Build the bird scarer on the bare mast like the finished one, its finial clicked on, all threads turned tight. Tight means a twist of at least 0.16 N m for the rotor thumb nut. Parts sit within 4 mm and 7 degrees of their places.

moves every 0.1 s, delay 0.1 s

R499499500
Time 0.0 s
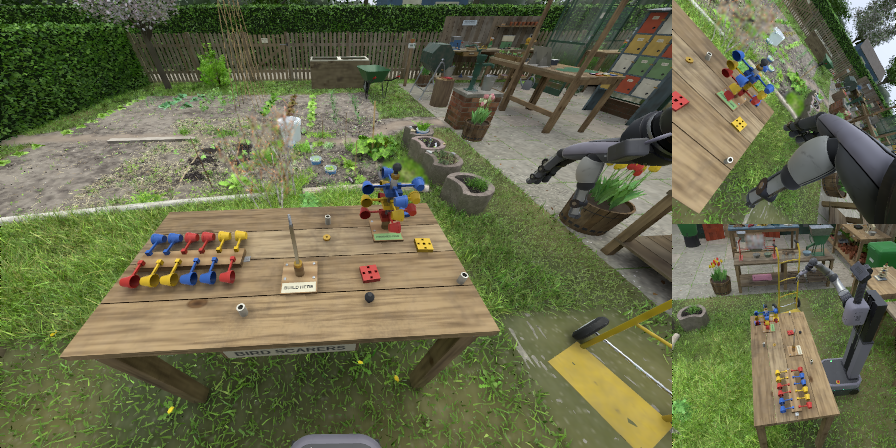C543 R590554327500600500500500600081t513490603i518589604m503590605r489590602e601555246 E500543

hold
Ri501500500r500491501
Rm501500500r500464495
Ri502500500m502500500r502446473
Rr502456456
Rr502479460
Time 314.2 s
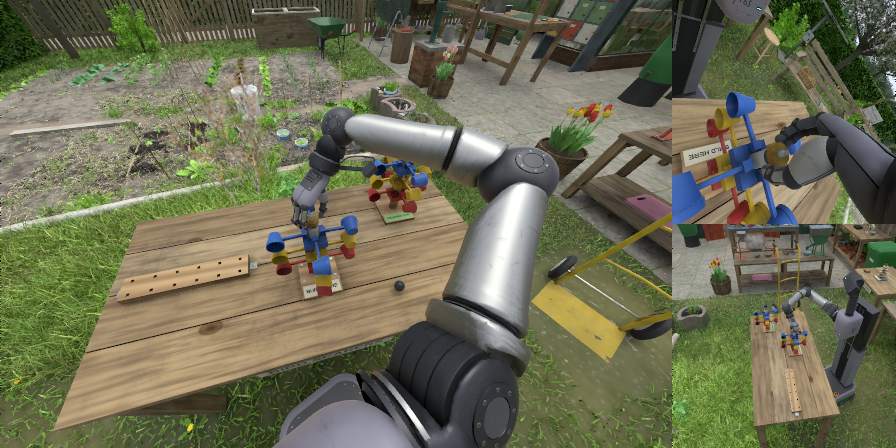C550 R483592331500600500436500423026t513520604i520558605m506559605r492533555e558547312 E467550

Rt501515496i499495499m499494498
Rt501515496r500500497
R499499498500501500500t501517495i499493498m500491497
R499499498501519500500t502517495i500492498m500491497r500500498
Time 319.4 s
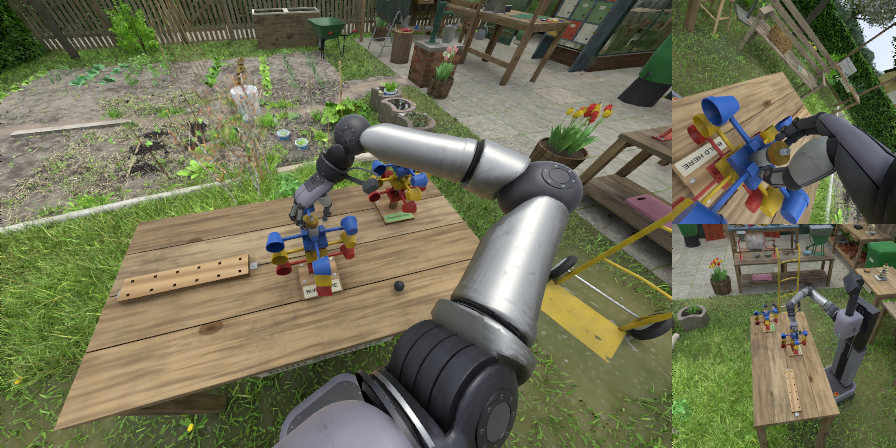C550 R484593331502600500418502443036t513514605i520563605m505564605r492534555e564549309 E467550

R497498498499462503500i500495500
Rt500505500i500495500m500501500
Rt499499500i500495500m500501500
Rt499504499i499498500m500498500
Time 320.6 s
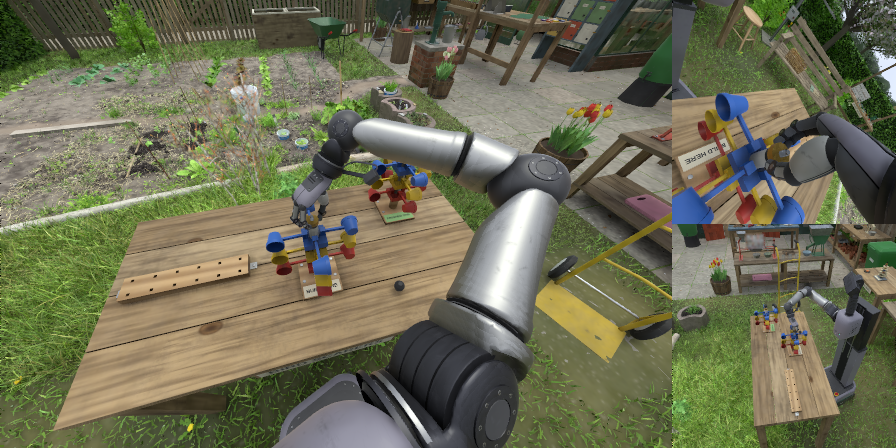C550 R484593331502600501405502470021t512525604i520557605m506560604r492534551e567551307 E467550

R497499500500575502500t502513496i499492498m499493498r500500498e532520479
R497499500500575502500t502515495i499490497m499491497r500501498
R498499500501575502500t502516495r500501498e509507494
R498499501501576501500e495493503
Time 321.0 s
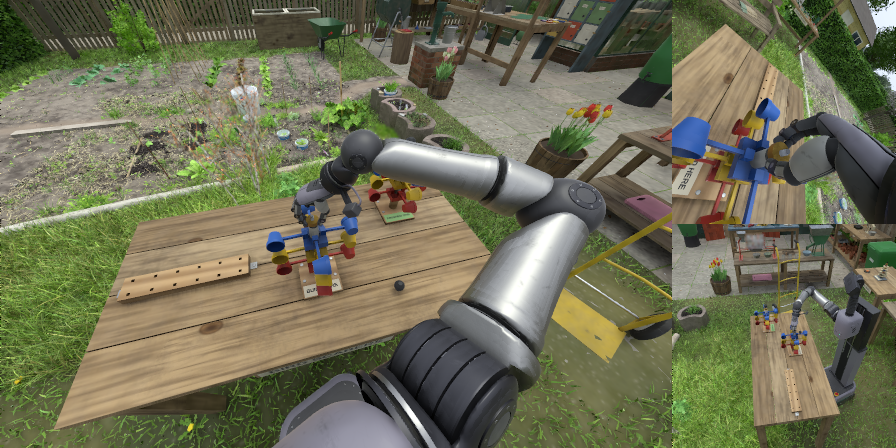C550 R483593331502600499407502538020t513525604i520556605m505560604r492535548e575555302 E467550

R499499502502577501500r500501499
R500499502502579501500i498490497r500501499
R500499502502579501500
R501499502502579500500e438443513
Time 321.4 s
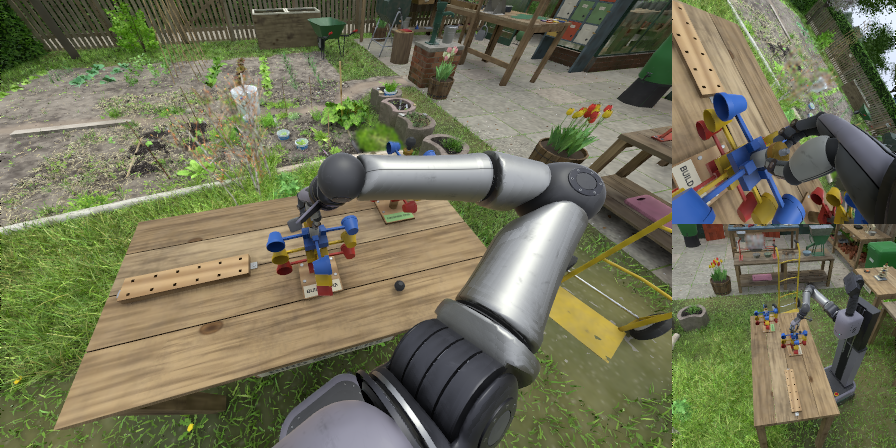C550 R483593331500600498464502593020t514525604i521557605m505560604r492536547e567545305 E467550

R501499502502579499500
R502499501502580499500
R502499500502580498500
R503499500501579498500e430468496
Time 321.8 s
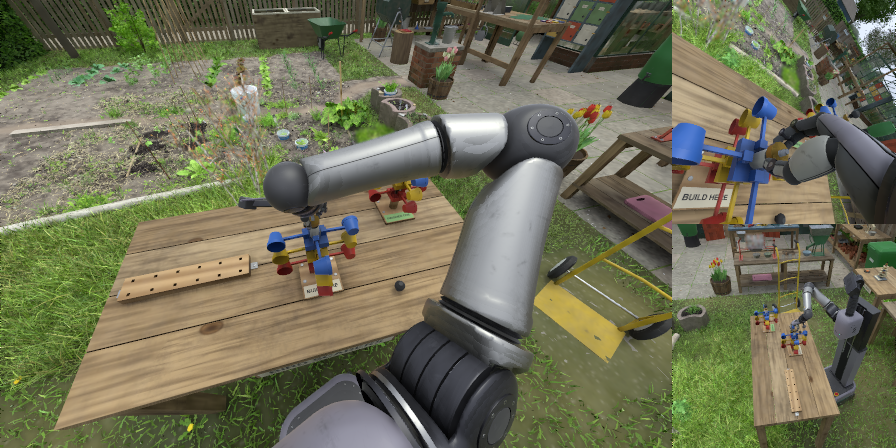C550 R483593332499600499546502589020t515524604i520556605m505558604r492536547e546530308 E467550

R503500499500579498500t499517494m500494498e431467486
R503499498501565498500t500509497i499496499m500498499e444471482
R503498497501542498500t500501500i500501500m500501500
Rt500499500i500502500m500502500
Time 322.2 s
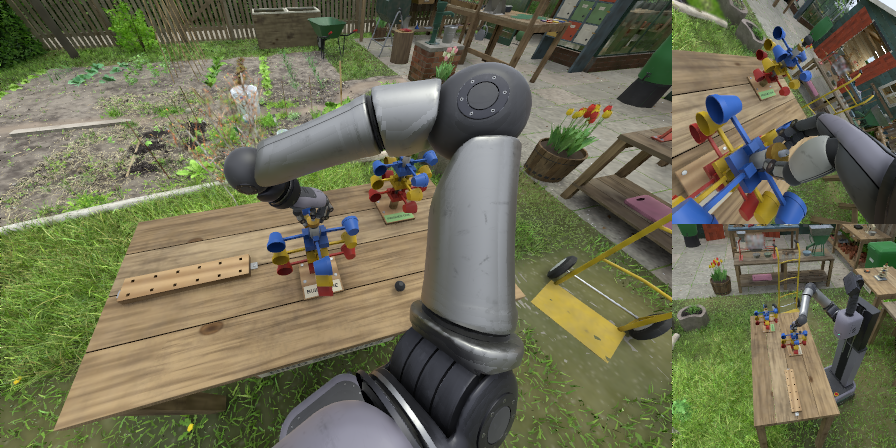C550 R483593332499600500593501537022t515523604i520556605m505558604r492536547e529522304 E467550

R502499497500508499500t500498500i500503500m500503500
Rt500498500i500504500m500505500
Rt499495500i500506501m500505501r500499502
Rt498494500m500502501r500499504
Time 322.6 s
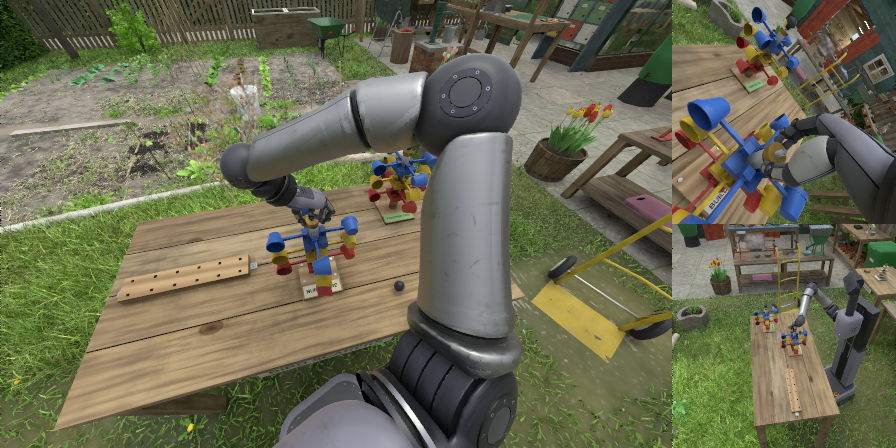C550 R483593331500600500595500530031t515518605i520561605m505563604r492536547e526521303 E467550

R500499499t497495500m500501501r500499504
Rt498498500r500499505
Rr500499504
Rr500499504
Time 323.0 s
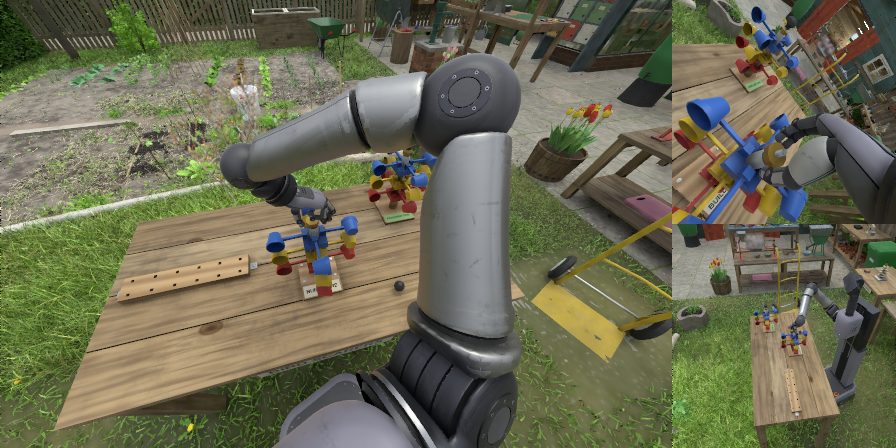C550 R483593331500600500595500530037t513514605i520563606m505564605r492534554e526521303 E467550

hold
hold
R499499499500477500500
R499499499500454500500
R499499499500434500500e545500494
